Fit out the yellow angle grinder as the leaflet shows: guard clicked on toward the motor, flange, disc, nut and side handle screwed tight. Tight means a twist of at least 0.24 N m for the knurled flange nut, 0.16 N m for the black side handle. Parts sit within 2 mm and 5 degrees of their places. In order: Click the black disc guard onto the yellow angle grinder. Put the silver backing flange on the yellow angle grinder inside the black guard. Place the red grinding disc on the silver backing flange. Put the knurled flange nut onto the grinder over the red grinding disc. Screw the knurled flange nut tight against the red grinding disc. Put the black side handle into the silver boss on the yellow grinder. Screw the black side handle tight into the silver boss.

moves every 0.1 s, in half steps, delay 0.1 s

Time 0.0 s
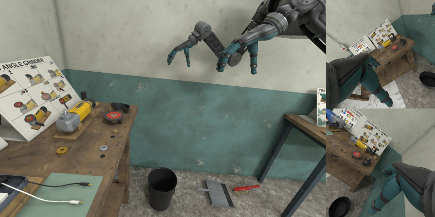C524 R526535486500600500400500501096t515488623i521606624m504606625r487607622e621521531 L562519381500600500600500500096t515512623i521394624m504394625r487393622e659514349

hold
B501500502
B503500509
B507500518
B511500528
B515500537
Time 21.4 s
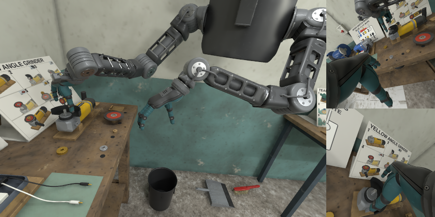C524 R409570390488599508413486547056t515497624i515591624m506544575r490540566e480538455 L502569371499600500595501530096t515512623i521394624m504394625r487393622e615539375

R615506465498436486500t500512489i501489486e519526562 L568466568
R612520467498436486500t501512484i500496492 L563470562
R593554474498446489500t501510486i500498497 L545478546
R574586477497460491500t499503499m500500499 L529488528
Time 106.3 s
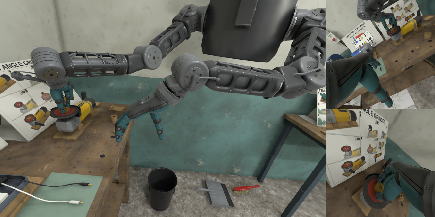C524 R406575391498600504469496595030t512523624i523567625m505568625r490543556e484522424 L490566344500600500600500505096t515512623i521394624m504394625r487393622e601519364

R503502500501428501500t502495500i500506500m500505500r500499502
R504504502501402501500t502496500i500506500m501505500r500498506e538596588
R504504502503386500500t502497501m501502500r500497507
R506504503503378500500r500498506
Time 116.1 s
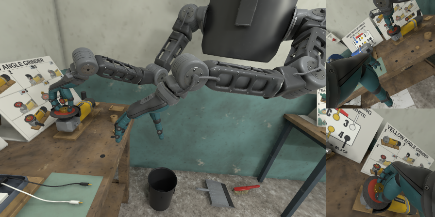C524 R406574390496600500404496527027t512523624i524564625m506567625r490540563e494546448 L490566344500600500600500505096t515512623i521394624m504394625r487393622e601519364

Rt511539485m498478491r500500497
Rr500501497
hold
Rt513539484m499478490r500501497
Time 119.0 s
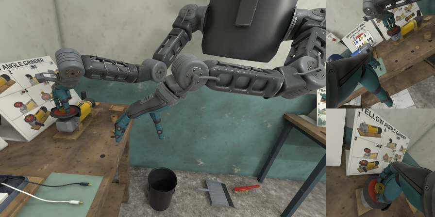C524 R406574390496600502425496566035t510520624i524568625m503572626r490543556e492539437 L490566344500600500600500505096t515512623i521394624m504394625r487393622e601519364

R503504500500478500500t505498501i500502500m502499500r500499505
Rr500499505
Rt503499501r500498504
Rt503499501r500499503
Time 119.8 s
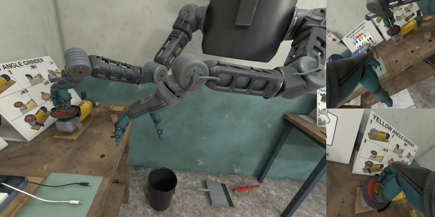C524 R406574390496600502414496551036t515520625i524571625m506570625r490540566e493542441 L490566344500600500600500505096t515512623i521394624m504394625r487393622e601519364

Ri500496500m501500500
Rt501507499i500496500
R501510501503506500500t502509499i500496500m500501499
R501510501501520501500i499500500
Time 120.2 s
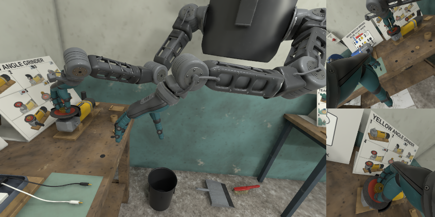C524 R406574390496600501415496552033t513520625i524567625m507570626r490540566e493542441 L490566344500600500600500505096t515512623i521394624m504394625r487393622e601519364

R501510501501534501500i500501500
R500510503501542501500t504510498i499496499m500496499
R500508503501544501500t506524493i498487496m500488496r500500497
R500508503501530501500t509537486i497480493m499482493
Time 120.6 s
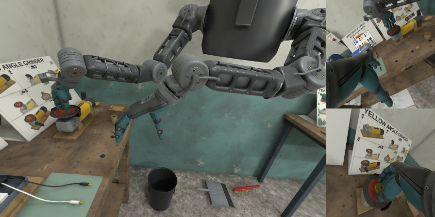C524 R406574390497600502426496567031t510523624i524567625m506571625r490540566e492538436 L490566344500600500600500505096t515512623i521394624m504394625r487393622e601519364

Rt511539484i497480493m499481492r500500497
Rr500500497
hold
Rt513538485m499481492r500500497
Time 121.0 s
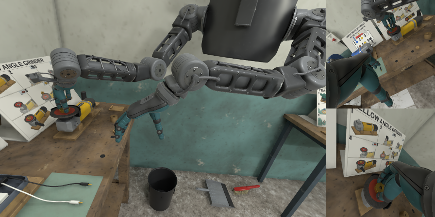C524 R406575390497600502435496576027t509525624i524565625m507569625r490541562e491535432 L490566344500600500600500505096t515512623i521394624m504394625r487393622e601519364

R501506504t507520495i499490497m499490497r500500499
R501504504501500499500t500499500i500499500m500499500r500500502
R501502504501498499500t500498500i500502500m500502500r500500502
R503502503500496500500t500496500i499504500m500504500
R503494503t502491500i500512500m500511500r500500501
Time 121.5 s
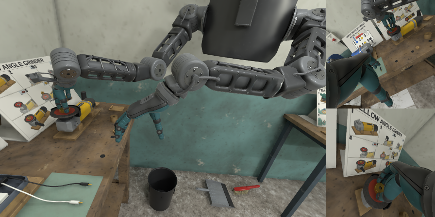C524 R406574390497600503434496575031t509523624i524566625m507570625r490540562e491535433 L490566344500600500600500505096t515512623i521394624m504394625r487393622e601519364

R501476501t504485500i500518500m500512500r500500503
R499460499t505488500i500513500m500507500
R499450499t504496500i499505500r500500503
R500456500
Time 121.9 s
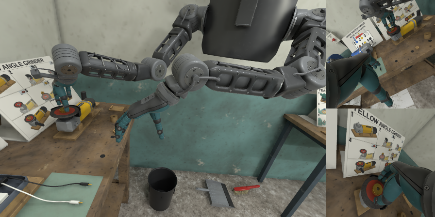C524 R406570390497600503434496575058t513510624i524583625m507582625r490540564e491535433 L490566344500600500600500505096t515512623i521394624m504394625r487393622e601519364

R500468500t501502500i500499500
R500484500
hold
hold
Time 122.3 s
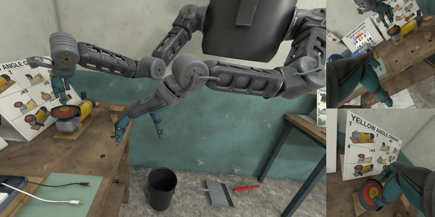C524 R406564390497600503434496575056t515511624i524582625m507582625r490540566e490534432 L490566344500600500600500505096t515512623i521394624m504394625r487393622e601519364

hold
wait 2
R501498499
hold
hold
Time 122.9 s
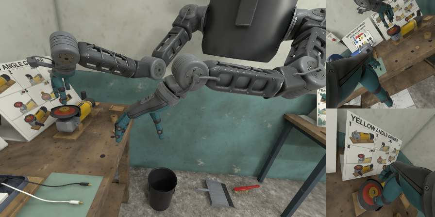C524 R407563390497600503434496575056t515511624i524582625m507582625r490540566e490534432 L490566344500600500600500505096t515512623i521394624m504394625r487393622e601519364

hold
R500514500501478499500t500505500i500495500m500495500
R500528500501458499500
R503542503501446499500t500505500i500495500m500495500
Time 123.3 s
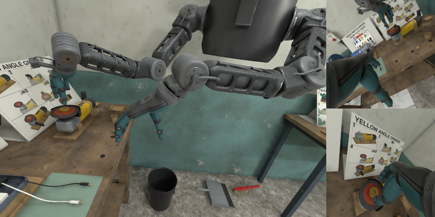C524 R406565390497600503427496568051t515513624i524580625m507579625r490540566e490535433 L490566344500600500600500505096t515512623i521394624m504394625r487393622e601519364

R501544501500448500500t500504500i500498500m499499500
R501536501500464500500t501516498i499493499m499493498r500500498
R500526500t500505500i500497500m500497500r500499500
R499516499t501514498i499492499m500492499r500500498
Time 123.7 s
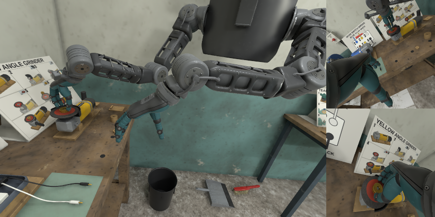C524 R407573390497600503410496543034t515524623i523573625m506573624r490540565e494543443 L490566344500600500600500505096t515512623i521394624m504394625r487393622e601519364

R499510499t500492501i500503500m500503501r500500501
R500506503t500491501
Rt500490501i501505501m500505501
Rt500496501
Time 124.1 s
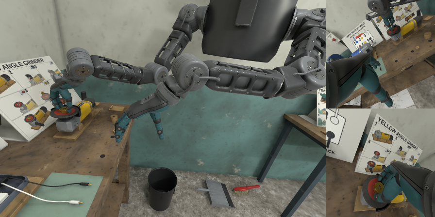C524 R407574390497600502410496543041t515519624i523575625m506575625r490540566e494543443 L490566344500600500600500505096t515512623i521394624m504394625r487393622e601519364

hold
hold
Rt500506500i500494500m500495500
hold
Rt500507500i500494500m500495500
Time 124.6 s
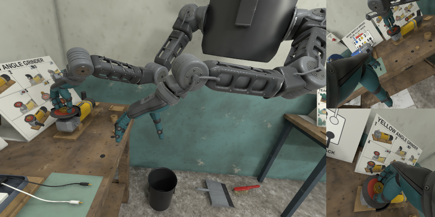C524 R407574390497600502410496544040t515518625i524573626m506574625r490540566e494543443 L490566344500600500600500505096t515512623i521394624m504394625r487393622e601519364

Rt500506500i500494500m500495500
Rt500506500i500494500m500495500
R500502500t500507500i500499500m500499500
Rt501516496i499492498m500494498r500500499
Rt503530489i498485495m500487494r500500497
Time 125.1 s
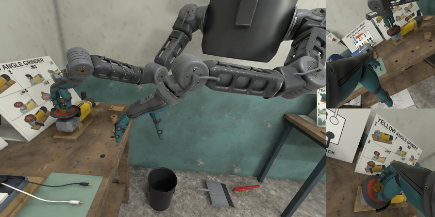C524 R407574390497600502410496544031t515522625i524568626m506569626r490540566e494543443 L490566344500600500600500505096t515512623i521394624m504394625r487393622e601519364

Rt505540482i497479492m499480491
Rr500500497
R500500500500510500500i496479493m499480492r500500497
R499500501500526500500
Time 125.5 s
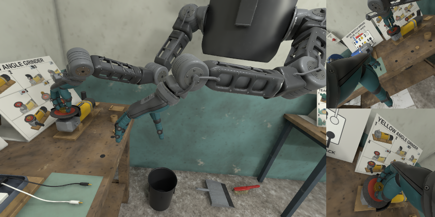C524 R407574390497600502410496544027t515526624i525567625m505569625r490540563e494543443 L490566344500600500600500505096t515512623i521394624m504394625r487393622e601519364

R499500501501542501500r500500497
R499502501501548501500
R501500501500538500500t509539484r500501497
R501500501500520500500
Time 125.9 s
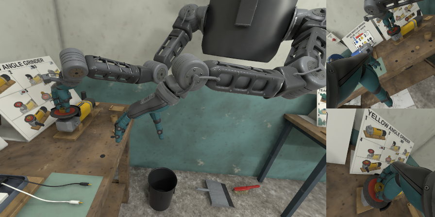C524 R406574390497600503423496564027t510526624i524565625m505569625r490540559e493539436 L490566343500600500600500505096t515512623i521394624m504394625r487393622e601519364

Rt513539484m500479491r500501498
hold
hold
R501500501500508500500t513539483r500502499
